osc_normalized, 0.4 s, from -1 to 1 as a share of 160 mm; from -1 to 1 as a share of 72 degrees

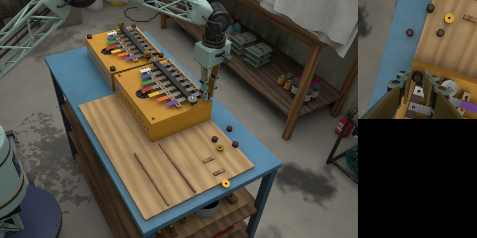R 924 -304 157, 0 0 -100, -99 -17 0, 23. Base. Camera 206 -1215 1072, 39 62 -68, 86 -51 3

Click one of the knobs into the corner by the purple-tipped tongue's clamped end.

[-0.001, -0.001, -0.101, 0.000, 0.000, 0.000, 0.84, 0.000, 0.000, 0.000]
